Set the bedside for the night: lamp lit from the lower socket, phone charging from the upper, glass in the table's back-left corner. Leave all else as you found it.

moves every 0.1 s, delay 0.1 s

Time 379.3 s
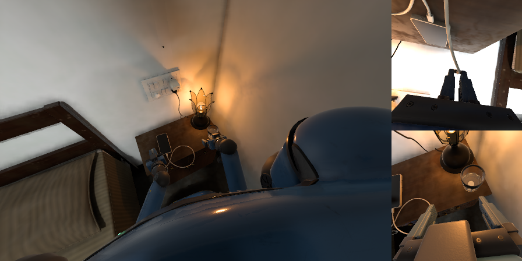C556 R525673350481577561595500530094e553648238 L439675339456540581412500453014e443651217

L531461536
L531461535
L531461535501500500500
L531461535501501501500
L531461536501501501500
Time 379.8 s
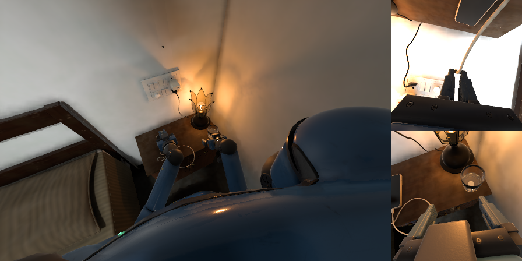C556 R525673350481577561595500530094e553648238 L457654358457538582412500453014e452651241

L531462535
L530462535501501500500
L529463535
L526466535
L523470536501501500500
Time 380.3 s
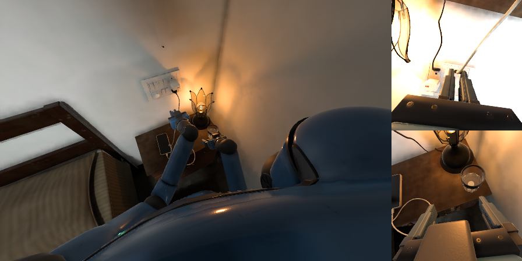C556 R525673350481577561595500530094e553648238 L473633377457537583411500454014e466641265

L519475537
L514481537
L508487531
L504491523
L502496512
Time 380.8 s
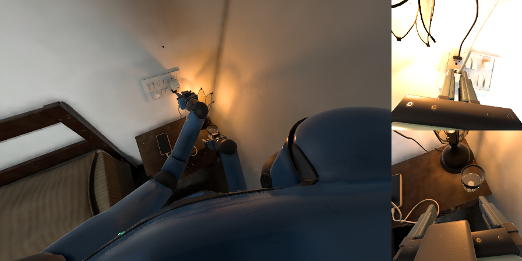C556 R525673350481577561595500530094e552648238 L481622396458536583411500455014e473629281

hold
hold
hold
hold
hold
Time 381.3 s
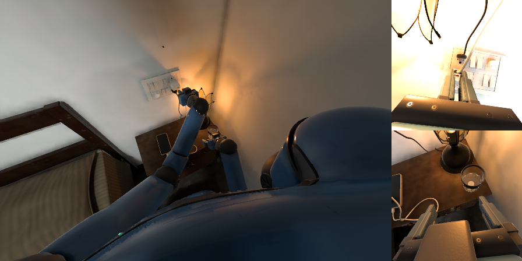C556 R525673350481577561595500530094e552648238 L482622398458536583411500455014e473628282

hold
hold
L498494502504498502500
L496490503508496504500
L495491504507497504500
L496494505504498502500
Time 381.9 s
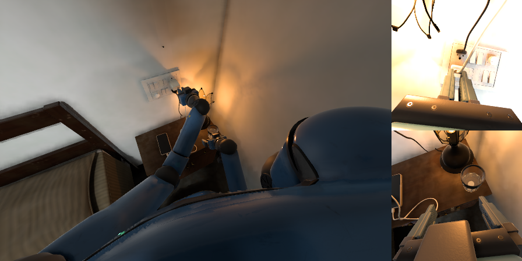C556 R525673350481577561595500530094e552648238 L480619399454527584412500452014e474628282

L496496506
L497498505
L498500504
L500502502
L501502502
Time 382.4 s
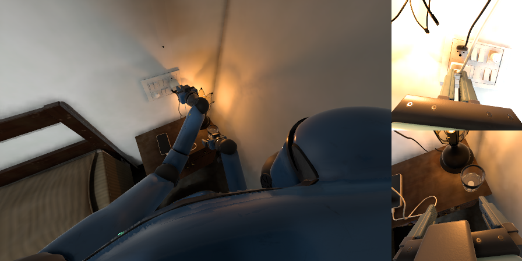C556 R525673350480577561595500530094e552648239 L479618402453526584413501451014e473627284

L501503502
L500502502498501499500
L500501502496503498500
L499499502494504497500
L498499502493504497500
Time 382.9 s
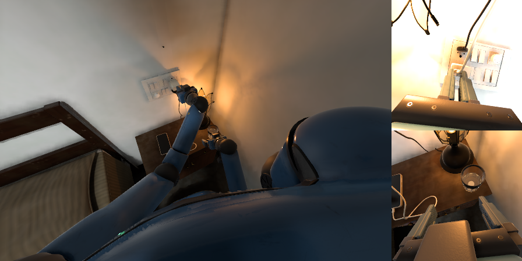C556 R525673350481577561595500530094e553648239 L479618402456531584412500453014e473626285

L498499503495503498500
L498499503
L498499503
hold
hold
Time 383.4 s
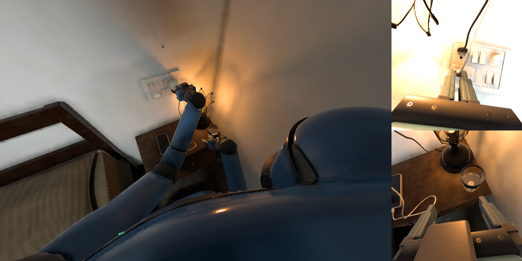C556 R525673350480577561595500530094e552648239 L479618403459536584410500456014e472626286

L497499504
L496499506
L495499507
L494500509
L493500510
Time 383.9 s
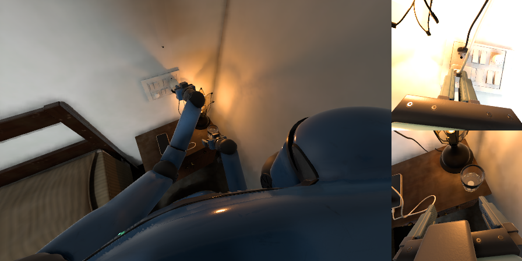C556 R525672350480576561595500530094e552648239 L478618404459537583410500456014e472625287

L492500510
L493500509
L494500507
L496500504
L498501501
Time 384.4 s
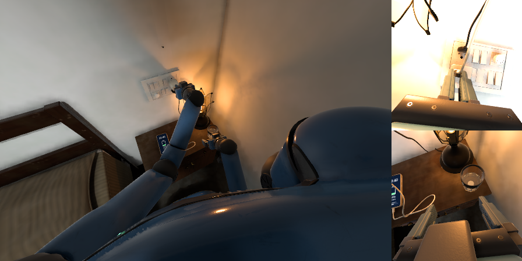C556 R525673350480577561595500530094e552648239 L478618405459537583410500456014e472624287

L500501498
R500500500 L501501496
L502500496
hold
hold
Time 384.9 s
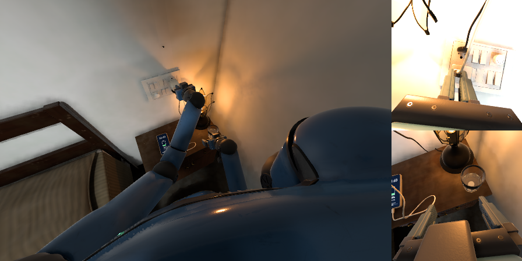C556 R525673350481577561595500530094e553648238 L478618403459535584410500456014e472625285

L501500498
L500500500500500500514
hold
hold
hold
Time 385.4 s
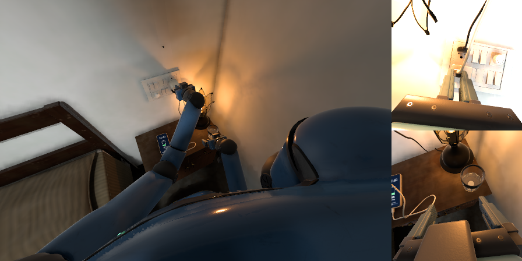C556 R525673350481577561595500530094e552648238 L478618404459535584410500456028e472625286

hold
L500499500
hold
hold
hold
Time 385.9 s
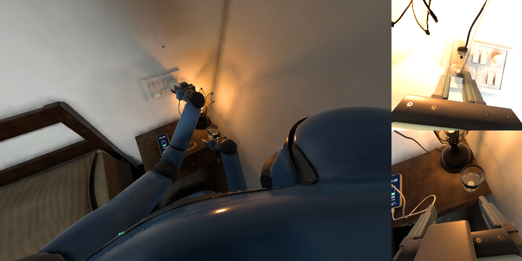C556 R525673350481577561595500530094e552648238 L478618404459535584410500456028e472625286

L503491493
L506483485
L503482476499500499500
L495488469498500499505
L480504464496500498500
